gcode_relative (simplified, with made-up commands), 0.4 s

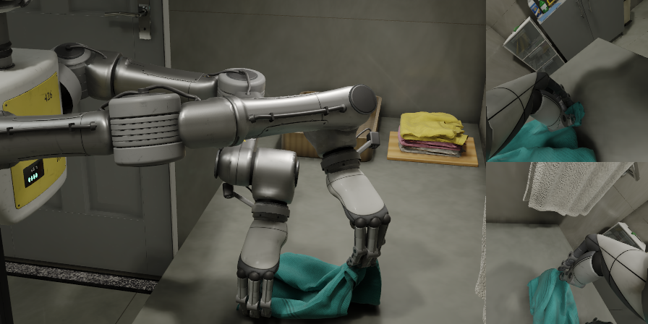R 778 -151 120, 0 0 -100, 58 -82 0, 0, tips 17 43 134, 27 55 136, 4 54 136, -11 52 131. L 595 -171 17, 0 7 -100, 2 100 7, 14, tips 16 -35 134, 25 -67 135, 6 -64 135, -11 -67 131. Base. Camera 810 -1219 726, -20 90 -38, 98 22 0

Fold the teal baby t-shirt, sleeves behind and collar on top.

T2 G91 G1 X-0.5 Y3.3 Z-0.1 A0.0 B0.0 C0.0 S2.9
T2 M100 (thumb) 0.7 -3.5 0.0
T2 M100 (index) 0.2 5.4 0.2
T2 M100 (middle) 0.0 6.8 0.2
T2 M100 (ring) 0.0 4.7 0.0
